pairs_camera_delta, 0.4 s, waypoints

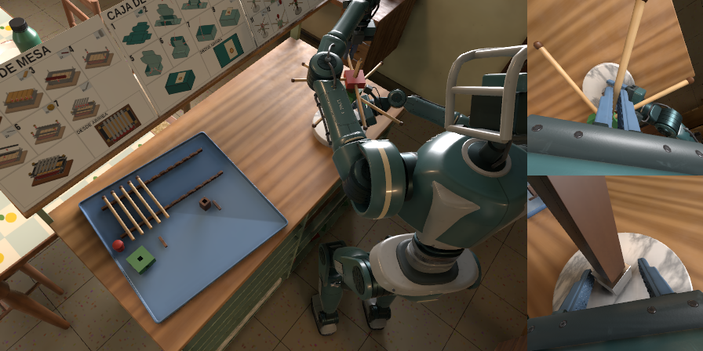R 280 -200 1397, -87 31 38, -7 -84 53, 67. L 283 -403 1273, -5 53 85, 100 -3 7, 9. Base. Camera 1916, 4 -54 -84

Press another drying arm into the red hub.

R: position x=+3 y=+16 z=+22 rotation rx=+0.7 ry=+2.8 rz=-2.0 | L: position x=+0 y=+6 z=-1 rotation rx=+0.4 ry=-0.2 rz=+0.1 grip=-9 | base forward=+0 left=+0 turn_left=+0.0
